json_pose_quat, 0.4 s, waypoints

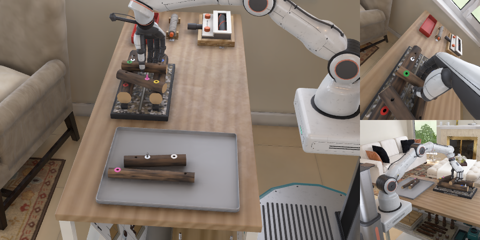R 772 -220 131, 0 24 -97, -5 -97 -24, 35, tips 22 39 177, 30 95 178, 5 94 178, -18 92 173, -39 92 155. Base. Camera 515 1390 1072, 5 -80 -60, -100 -8 2
{"arm": {"position": [0.772, -0.220, 0.131], "rotation": [0.119, -0.993, 0.025, 0.003], "gripper": 0.035, "thumb": [0.022, 0.039, 0.177], "index": [0.030, 0.095, 0.178], "middle": [0.005, 0.094, 0.178], "ring": [-0.018, 0.092, 0.173], "little": [-0.039, 0.092, 0.155]}, "base": [0.000, 0.000, 0.000]}

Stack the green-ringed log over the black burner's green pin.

{"arm": {"position": [0.773, -0.219, 0.130], "rotation": [0.119, -0.993, 0.024, 0.002], "gripper": 0.047, "thumb": [0.022, 0.032, 0.176], "index": [0.030, 0.101, 0.178], "middle": [0.005, 0.100, 0.178], "ring": [-0.018, 0.101, 0.173], "little": [-0.039, 0.104, 0.155]}}
